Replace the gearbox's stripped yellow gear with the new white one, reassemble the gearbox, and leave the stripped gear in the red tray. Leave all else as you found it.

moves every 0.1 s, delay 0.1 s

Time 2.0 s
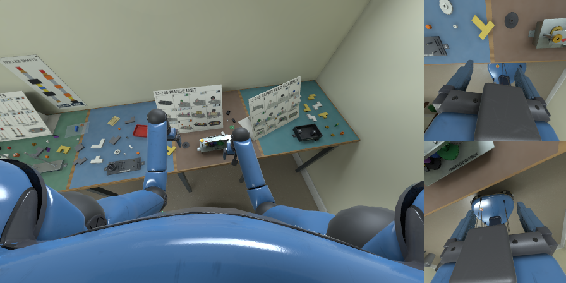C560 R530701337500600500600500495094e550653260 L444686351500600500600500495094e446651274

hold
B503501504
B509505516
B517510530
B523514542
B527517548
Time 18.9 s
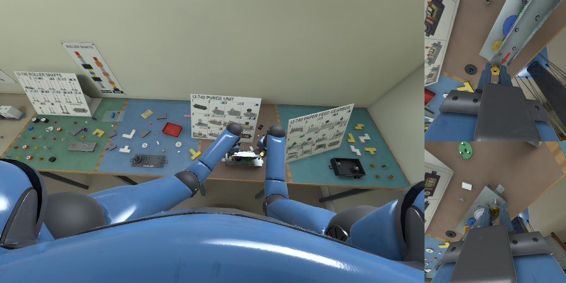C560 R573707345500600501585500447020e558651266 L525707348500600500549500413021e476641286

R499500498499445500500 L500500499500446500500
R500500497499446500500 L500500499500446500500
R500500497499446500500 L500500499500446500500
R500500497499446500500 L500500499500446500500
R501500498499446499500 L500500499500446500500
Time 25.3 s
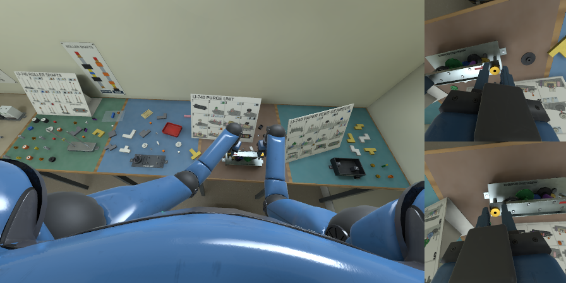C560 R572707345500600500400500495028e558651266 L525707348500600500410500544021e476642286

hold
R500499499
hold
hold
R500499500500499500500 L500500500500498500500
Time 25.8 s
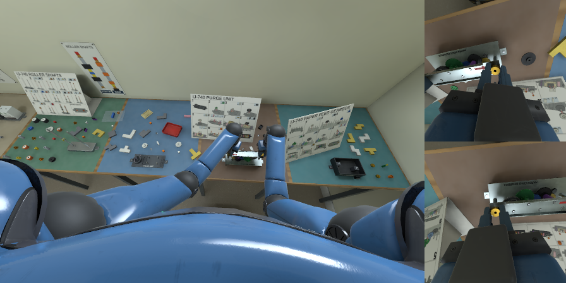C560 R572707345500600500400500495020e558651266 L525707348500600500410500544020e475642285

R500499500500481500500 L500500500500481500500
R500499500500459500500 L499500500500460500500
R500499500500449500500 L499500500500449501500
R500499500500447500500 L499500500500446501500
R500500499500446500500 L500500500500446500500
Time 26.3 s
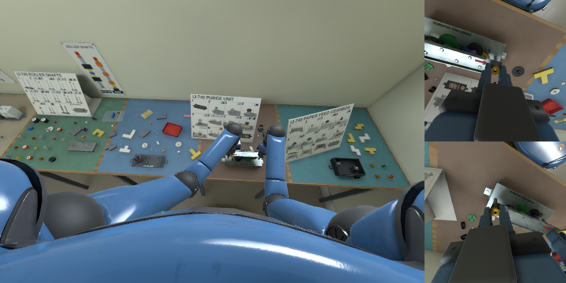C560 R572707345500600500428500431020e558651266 L525707348500600500404500473020e475642286

R500500499500445500500 L500500500500446500500
R499500499500446500500 L500500500500446500500
R499500499500446500500 L499500500500446500500
R499500499500446500500 L500500500500446500500
R499500499500446500500 L500500500500446500500
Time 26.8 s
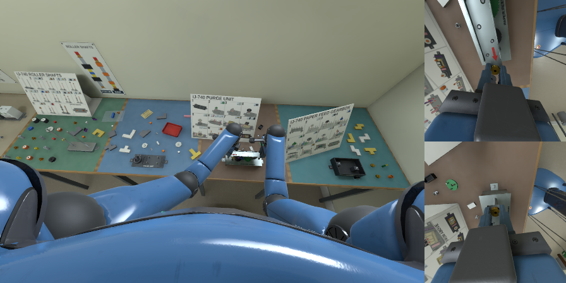C560 R572707345500600500524500403020e558651266 L525707348500600500474500403020e475642285

R499500499500446500500 L500500500500446500500
R499500499500446500500 L500500500500446500500
R500500499500445501500 L500500500500445500500
R500500499500445500500 L500500500500445500500
R500500499500446500500 L500500500500446500500
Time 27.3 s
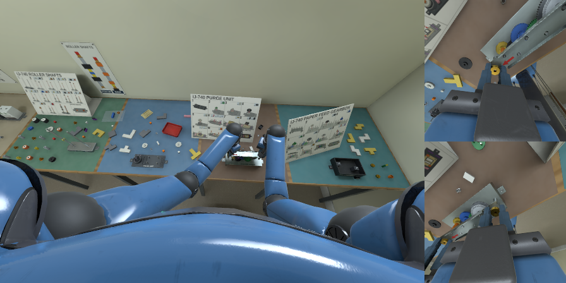C560 R572707345500600500596500472020e558651266 L526707348500600500571500429020e476642285

R500500499499446500500 L499500500500446500500
R500500499499446500500 L499500500500446500500
R500500499500446500500 L499500500500446500500
R500500499500446500500 L500500500500446500500
R500500499500446500500 L500500500500446500500
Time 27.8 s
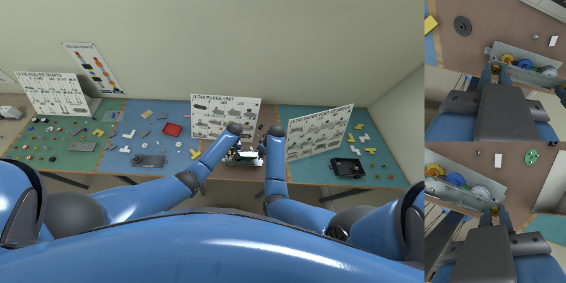C560 R572707345500600500579500561020e558651266 L525707348500600500599500515020e476642285

R500500499500446500500 L500500500500446500500
R500500499500446500500 L499500500500446500500
R500500499500446499500 L499500500500446500500
R500500499500446499500 L499500500500446500500
R500500499500446500500 L500500500500445500500
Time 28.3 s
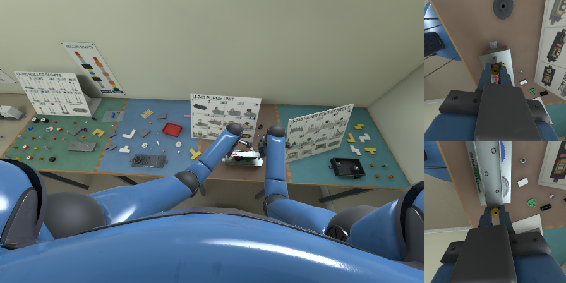C560 R572707345500600500477500597020e558651266 L525707348500600500527500596020e476642286

R500500499500446500500 L500500500500445500500
R500500499500446500500 L500500500500446500500
R500500499500447500500 L500500500500448500500
R500500499500464500500 L499500500500465500500
R500500499500486500500 L499500500500486500500
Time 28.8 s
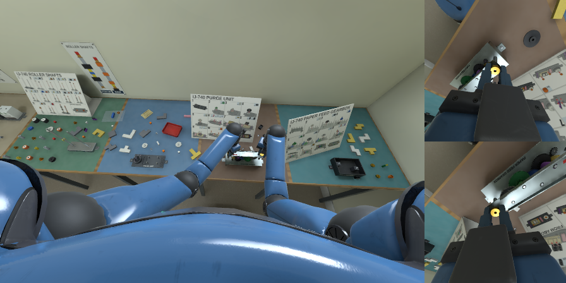C560 R572707345500600500409500541020e558651266 L525707348500600500440500580020e476641286

hold
hold
R500500499500501500510 L500500500500501500510
R500500499500501500508 L500500500500501500508
hold
R500500500
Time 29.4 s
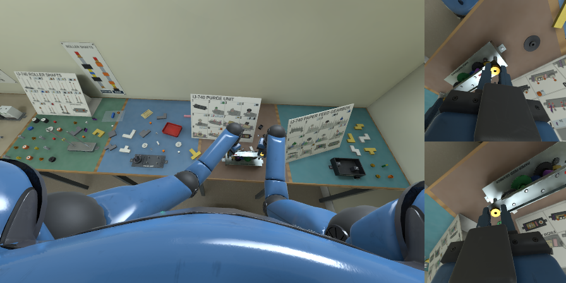C560 R572707345500600500408500538030e558651266 L525707348500600500438500578023e476641286

hold
hold
R500499500500502500500 L500500500500501500500
R500499500500519500500 L500500499500518500500
R500500500500540500500 L500500499500541500500
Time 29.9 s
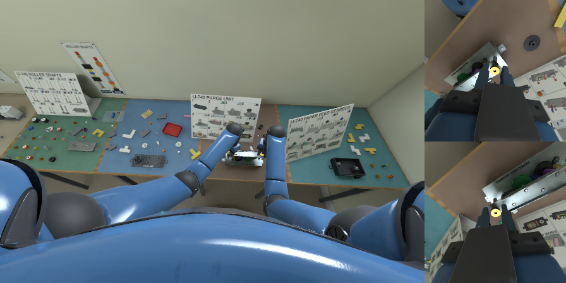C560 R572707345500600500413500550028e558651266 L525707348500600500447500585028e476641286

R500500500500551500500 L500500500500552500500
R500500500500554500500 L500499500500554500500
R500499500500554500500 L499499500500554500500
R500499500499554500500 L499500500500554500500
R500500500499554500500 L500500500500554500500
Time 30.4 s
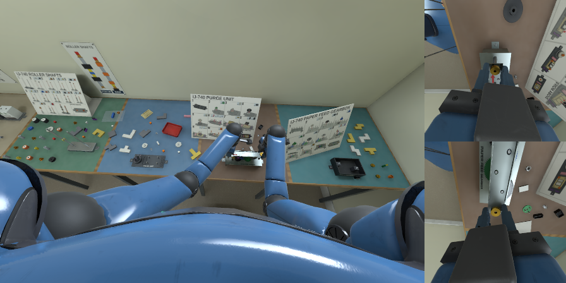C560 R572707345500600500497500600028e558651266 L525707348500600500545500589028e476642285

R500500500500554500500 L500500500500554500500
R499500499500554500500 L500499500500554500500
R500499499500554500500 L500499499500554500500
R500499500500554500500 L500500499500554500500
R500500500500554500500 L500500500500554500500
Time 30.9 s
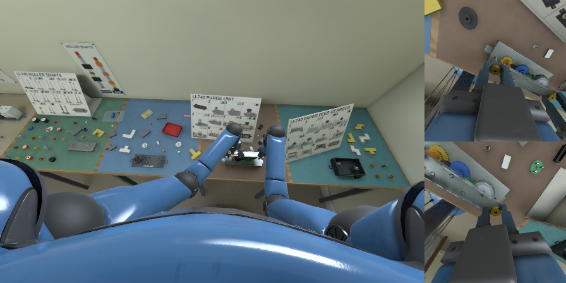C560 R572707345500600500585500553028e558651266 L525707348500600500600500506028e475642285

R500500500500554500500 L500499500500554500500
R500500500500554500500 L500499500500554500500
R500499500500554500500 L500500500500554500500
R500499500500554500500 L500500500500554500500
R500500500500554500500 L500499500500554500500
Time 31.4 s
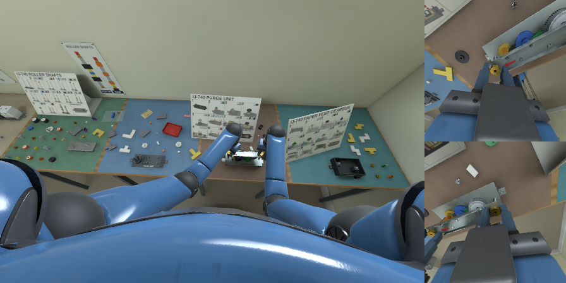C560 R572707345500600500589500454028e558651266 L525707348500600500556500417028e475642285

R500500500500554500500 L500499500500554501500
R500499500500554500500 L500500500500554500500
R500499499500554500500 L500500499500554500500
R499500499500555500500 L500500499500554500500
R499500500500555500500 L500499500500554500500
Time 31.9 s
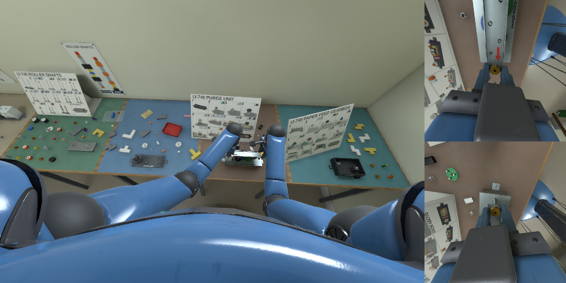C560 R572707345500600500505500400028e558651266 L525707348500600500456500410028e476642285

R500500500500554500500 L500499500500554500500
R500499500500554500500 L500500500500554500500
R500499500500554500500 L500500500500554500500
R500500500500554500500 L500500500500554500500
R500500500500554500500 L500499500500554500500
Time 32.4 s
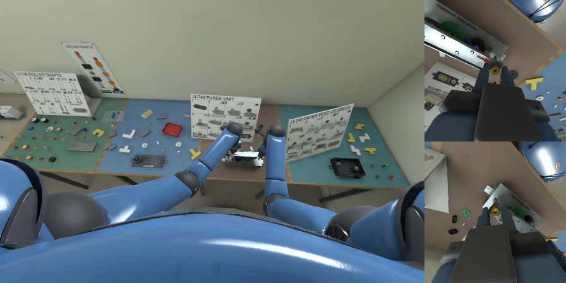C560 R572707345500600500416500446028e558651266 L525707348500600500400500492028e476641286

R500499500500552500500 L500499500500553500500
R500499500500535500500 L500500499500536500500
R500500499500514499500 L500500499500513500500
hold
R500500500500500500472 L499500500500500499472
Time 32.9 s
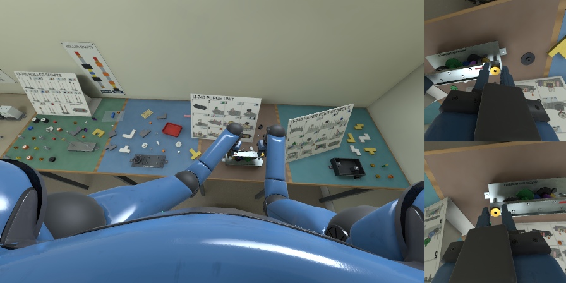C560 R572707345500600500400500496028e558651266 L525707348500600500410500543028e476641286

hold
L500500500500500500500
hold
hold
hold
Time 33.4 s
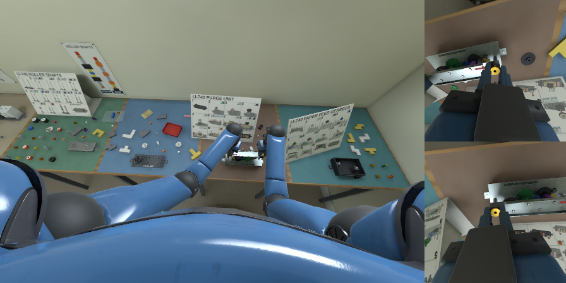C560 R572707345500600500400500496020e558651266 L525707348500600500410500544020e476642285

R500499500500498500500 L500499500500498500500
R500499500500481500500 L500499500500481500500
R500499500500459500500 L500499500500460500500
R500499500500449500500 L500499500500449500500
R500499500500447500500 L500499500500446500500
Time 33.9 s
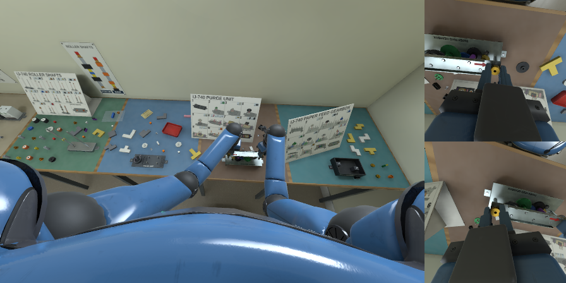C560 R572707345500600500415500447020e558651266 L525707348500600500400500494020e475642285

R500499500500446500500 L500499500500446500500
R499500499500446500500 L499499500500446500500
R499500499500446500500 L499499500500446500500
R499500499500445500500 L499499500500445500500
R499500499500445500500 L499499500500445500500
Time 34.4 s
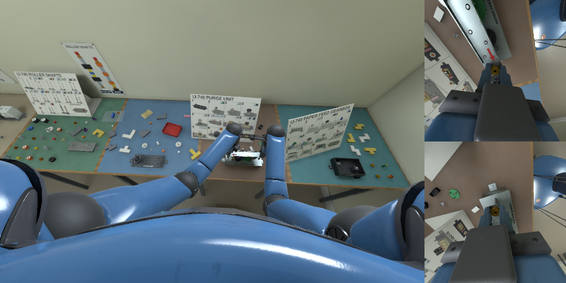C560 R572707345500600500503500400020e558651266 L525707347500600500455500411020e475642285

R499500499500446500500 L499499500500446500500
R500500499500446500500 L499499500500446500500
R500500499500446500500 L499499500500446500500
R500500499500446500500 L499499500500446500500
R499500499500446500500 L499499500500446500500
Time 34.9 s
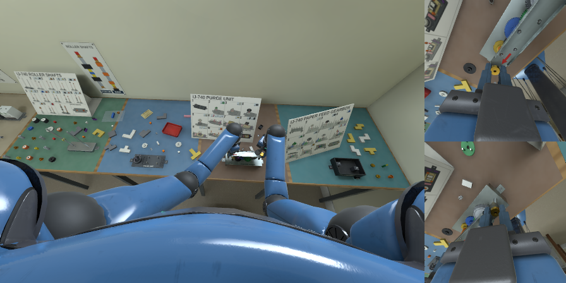C560 R572707345500600500588500452020e558651266 L525707348500600500555500416020e476642285

R500500499500446500500 L499499500500446500500
R500500499499445500500 L499499499500446500500
R500500499499446500500 L499500499500446500500
R500500499500446500500 L499500499500445500500
R500500499500446500500 L499500499500445500500
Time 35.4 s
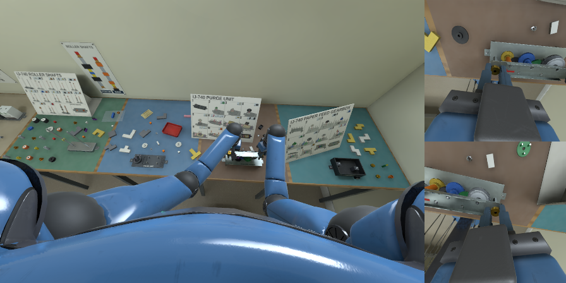C560 R572707345500600500585500552020e558651266 L525707348500600500600500505020e476641285

R500500499500446500500 L499500499500446500500
R500500499500446500500 L500500499500446500500
R500500499500446500500 L500500499500446500500
R500500499500446500500 L500500499500446500500
R500500499500445500500 L500500499500446500500
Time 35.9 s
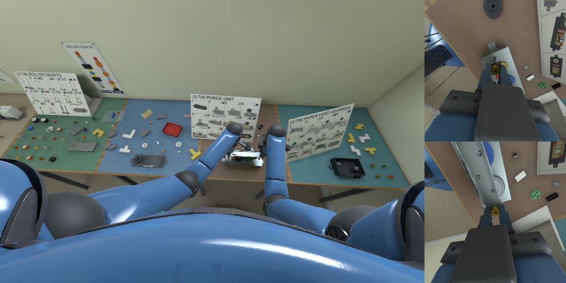C560 R572707345500600500498500600020e558651266 L525707348500600500546500589020e476641286

R500500499500445500500 L500500500500446500500
R500500499500446500500 L500500500500446500500
R500500499500446500500 L500500500501446500500
R500500499500447500500 L500500500501447500500
R500500500500464500500 L500500500500464500500
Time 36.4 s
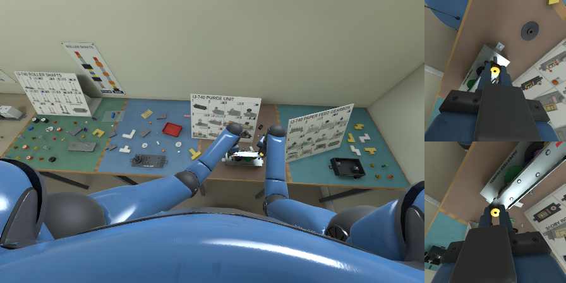C560 R572707345500600500413500549020e558651266 L525707348500600500447500585020e476642285

L500500500500486500500
R500500500500498500500
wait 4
L501500500
hold
hold
R500500500500500500510 L501500500500500500510
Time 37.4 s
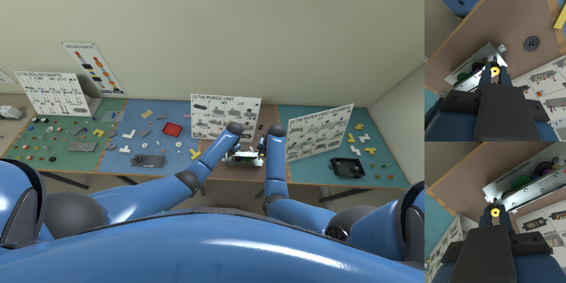C560 R572707345500600500408500539020e558651266 L525707348500600500437500578020e476641286

R500500500500500500508 L501500500500500500508
hold
hold
hold
hold
R500500499500508500500 L499500500501508500500
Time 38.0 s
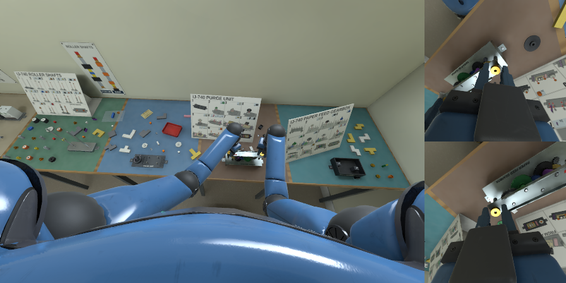C560 R572707345500600500408500539028e558651266 L526707348500600500437500578028e476641286

R500500499500528500500 L499500500500529500500
R500499500500545500500 L500500499500545500500
R500499500500551500500 L500499500500550500500
R500500500500551500500 L500500500500551500500
R500500500500551500500 L500500500500551500500
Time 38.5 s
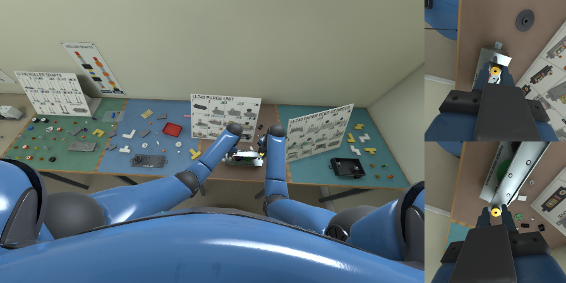C560 R572707345500600500462500593028e558651266 L526707348500600500511500599028e476641285

R500500500500551500500 L500500500500551500500
R500500500500551500500 L500499500500552500500
R500500500500551500500 L500499500500552500500
R500499500500551500500 L500500500500551500500
R500499499500552500500 L500500500500551500500
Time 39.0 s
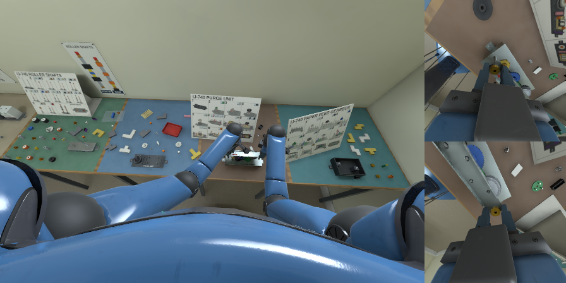C560 R572707345500600500556500583028e558651266 L526707348500600500589500545028e476642285

R499500499499552500500 L500500500500551500500
R499500500499551500500 L500500499500551500500
R500499501500551500500 L500499499500551500500
R500500500500551500500 L500499500500551500500
R500500499500551500500 L500500500500551501500
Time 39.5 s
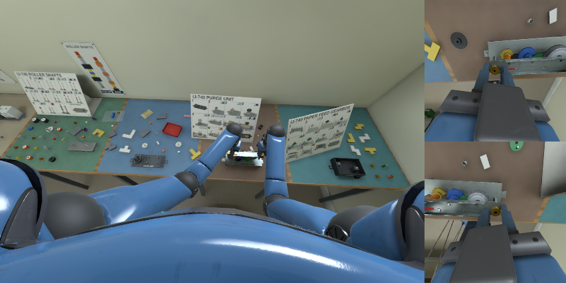C560 R572707345500600500600500498028e558651266 L526707348500600500587500451028e476642285

R500500500500551500500 L500500500500551501500
R500500500500551500500 L500500500500552500500
R500499500500551500500 L500500500500552500500
R500499500500551500500 L499500500500551500500
R500500500500552500500 L500499500500551500500
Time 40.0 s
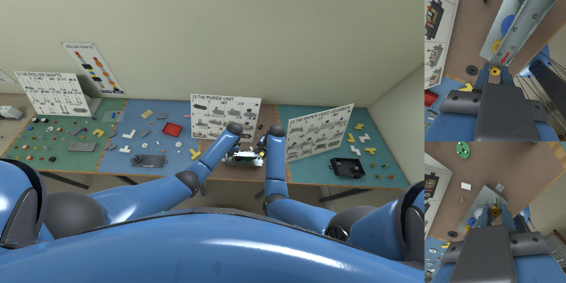C560 R572707345500600500554500416028e558651266 L526707348500600500506500400028e476641286

R500500500500552500500 L500499499500551500500
R500500499500551500500 L500500499500551500500
R500499499500551500500 L500500500500551500500
R500499500500551500500 L500500500500551500500
R500500500500551500500 L500499500500552500500
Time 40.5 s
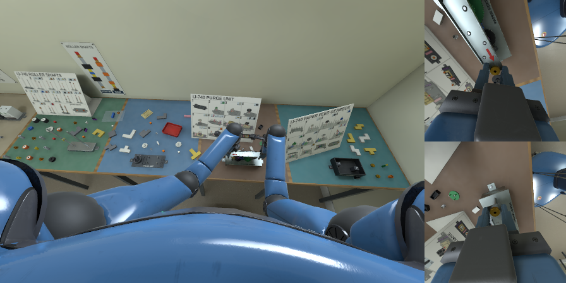C560 R572707345500600500459500409028e558651266 L526707348500600500421500439028e476641286

R500500500500551500500 L500500500500552500500
R500500500500551499500 L500500500500551500500
R500500500500544499500 L500500500500543500500
R500500500500523500500 L500499500500523500500
hold
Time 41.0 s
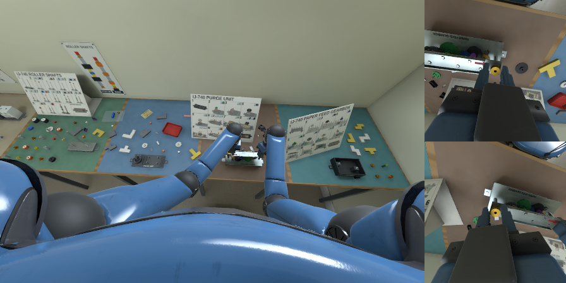C560 R572707345500600500406500465028e558651266 L526707348500600500401500515028e476641286

hold
R499499500500500500472 L500500499500500500472
hold
hold
hold
hold
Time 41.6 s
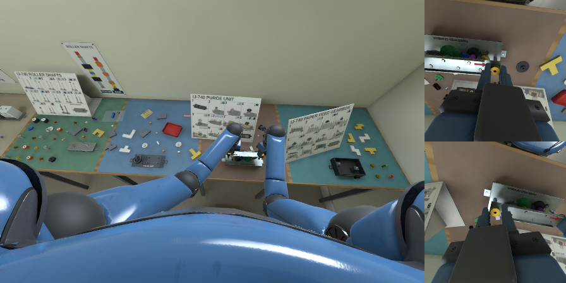C560 R572707345500600500406500466021e558651266 L526707348500600500401500515021e476641286

R500500499
R500500499500492500500 L500500500500491500500
R500500499500472500500 L500500500500472500500
R500500499500456500500 L500500500500456500500
R500500499500450500500 L500500500501450500500
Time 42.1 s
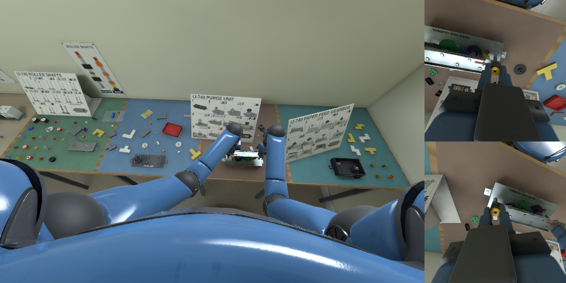C560 R572707345500600500420500440020e558651266 L526707348500600500401500486021e476641286

R500500499500449500500 L500500500501449500500
R500500499500450500500 L500500500500450500500
R500500499500450500500 L500500500500450500500
R500500499500449500500 L500500500500449500500
R500500499500449500500 L500500500500449500500
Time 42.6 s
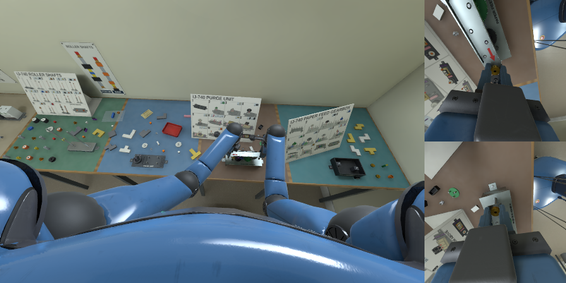C560 R572707345500600500504500400020e558651266 L526707348500600500456500410021e476641286

R500500499500450500500 L500500500501450500500
R500500499500450500500 L500500500501450500500
R500500499500449500500 L500500500500449500500
R500500499500449500500 L500500500500449500500
R500500499500450500500 L500500500501450500500
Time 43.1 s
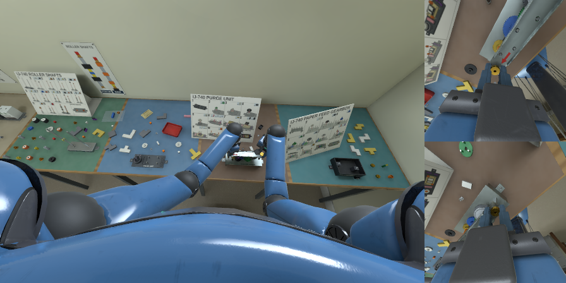C560 R572707345500600500585500447020e558651266 L526707348500600500549500413021e476641286

R500500499500450500500 L500500500501449500500
R500500499500449500500 L500500500500449500500
R500500499500449500500 L500500499500450500500
R500500500500449500500 L500500499500450500500
R500500500499450500500 L500500500500449500500
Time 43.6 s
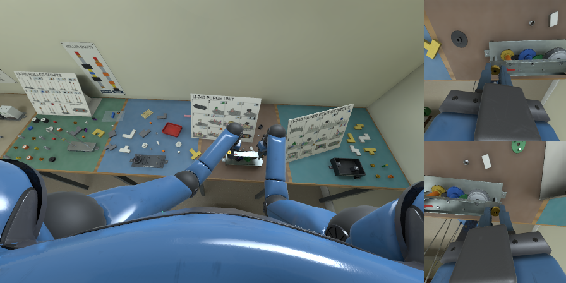C560 R572707345500600501591500541020e558651266 L525707348500600500600500491021e476641285

R500500500500450499500 L500500500500449500500
R500500500500457500500 L500500500500458500500
R500500500500477500500 L500500500500478500500
hold
L500500500500499500500
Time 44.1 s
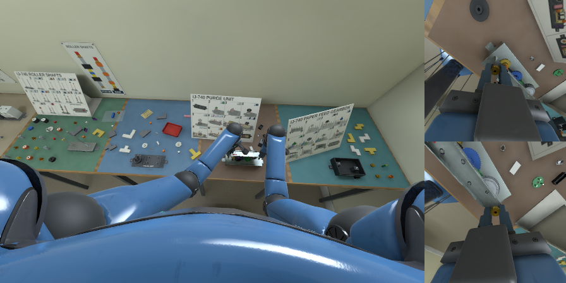C560 R572707345500600500545500589020e558651266 L525707348500600500582500557021e476641286

hold
hold
L500499500
R500497500 L500497500
R500495499 L500495500
R500495499 L500495499
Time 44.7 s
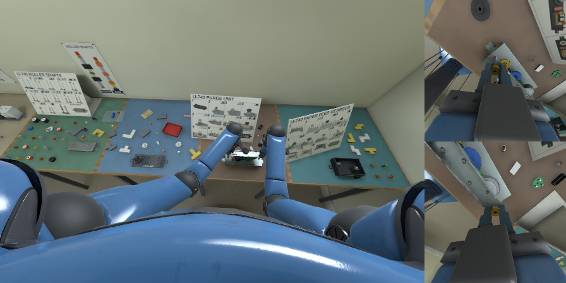C560 R572706345500600500545500589020e558651266 L525706348500600500582500557021e476641286

hold
hold
hold
hold
R500497500 L500498500
R501494500 L500497500
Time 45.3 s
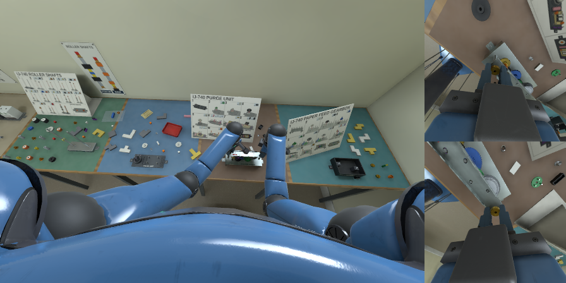C560 R572705345500600500545500589020e558651266 L525705348500600500582500557021e476642285

R508493498500501500500 L498496500
R515494495500503500500 L496495499
R516496495500508500500 L492496498500501500500
R516499495500513500500 L488496497
R524500493500516500500 L484497496500502500500
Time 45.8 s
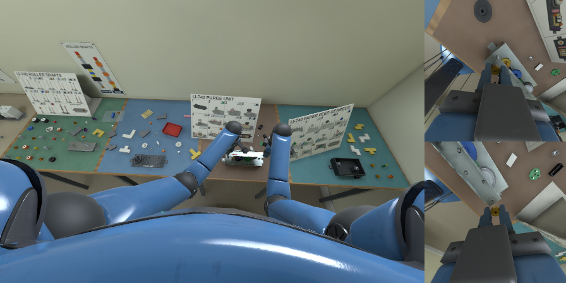C560 R578702343500600500553500585020e560651266 L523703347500600500583500556021e473643284

R533499490500518500500 L481499495500503500500
R538499489500518499500 L479499495500504500500
R539500489500518499500 L477499495500504500500
R539500488500518500500 L474500494500504501500
R539499488500518500500 L472500493500504501500
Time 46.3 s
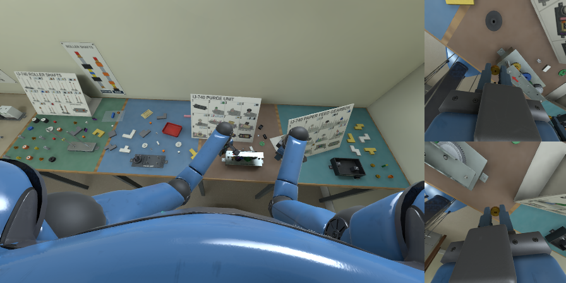C560 R595702338500600500576500565020e564651265 L513702345500600500586500552021e467647279

R539499489500518499500 L470500494500504500500
R537499490499518499500 L470501494500505500500
R531500491499518500500 L471501493500505500500
R525500492500517500500 L471501493500505500500
R521501493500517499500 L471503493500506501500
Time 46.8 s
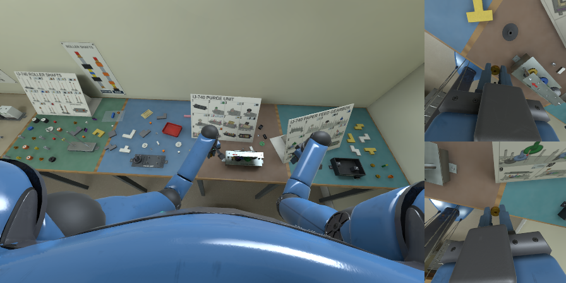C560 R617702332499600500595501531020e572650267 L495703341501600500590499543021e457651270

R520501494500518499500 L471505493500507501500
R519502495500518500500 L472506494500506500500
R519502495500518500500 L473509494500506500500
R520504494500517500500 L474513494500505501500
R523507493500515500500 L476516495500504501500
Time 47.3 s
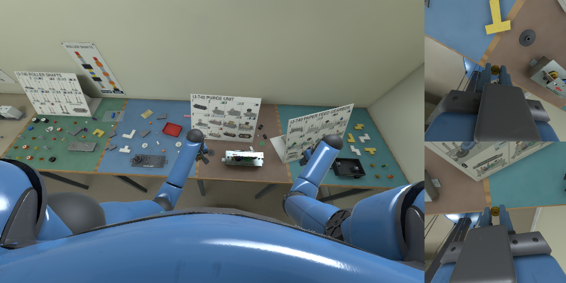C560 R628704328500600500600500497020e577648268 L479707338500600500595500532021e451653262

R530515491500515499500 L481520496500503500500
R535525490500516499500 L486523497500503500500
R529535492500517500500 L489525497500503500500
R519542495500516500500 L492528498500503500500
R509541498501510499500 L496532499
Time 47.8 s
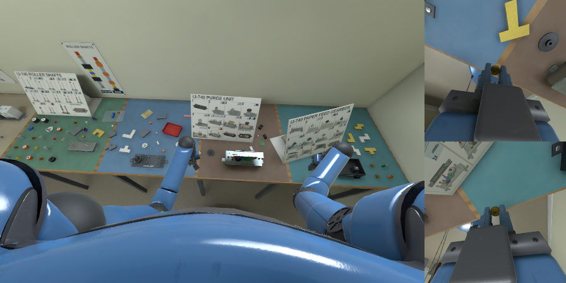C560 R644717324499600499594501466020e587643272 L470719336500600500597500526021e449654259

R501536500 L499532500
R499526500 L500525501501500500500
R499515500500500500513 L500515500501500500513
R499507500 L500506499
R500501500 L500501499
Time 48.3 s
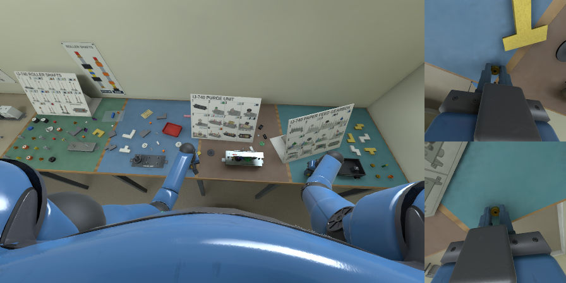C560 R645732323500600500592500461022e591640275 L470733336500600500597500525021e450653261

hold
hold
hold
hold
hold
R500493500 L500492500
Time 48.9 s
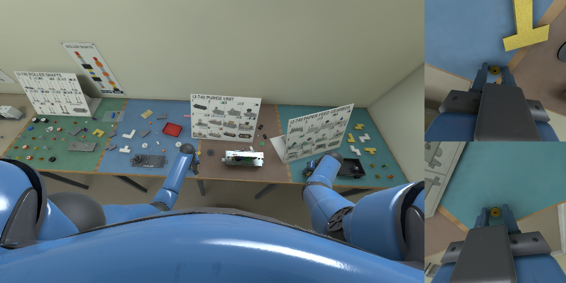C560 R645732323500600500592500461033e591640275 L470733336500600500597500525034e450654261

R500485500 L500484500
R500478499 L500478500
R498473499500501500515 L499473500
R493464501500505500500 L498464499
R485458503500509500500 L496456498
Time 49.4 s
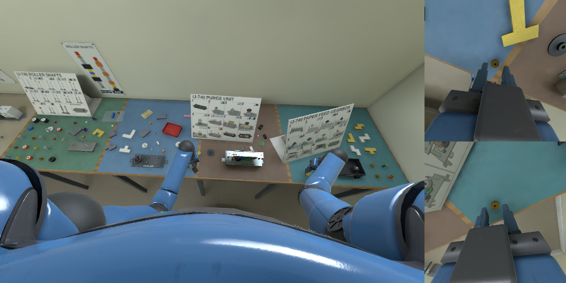C560 R645721323500600500591500459035e585644271 L469721336500600500597500525034e449654258

R473461507500510500500 L489453496
R463470509499510500500 L481455492
R462481509499511501500 L470464488
R466490508500512501500 L460476485
R470495506500515500500 L455489482
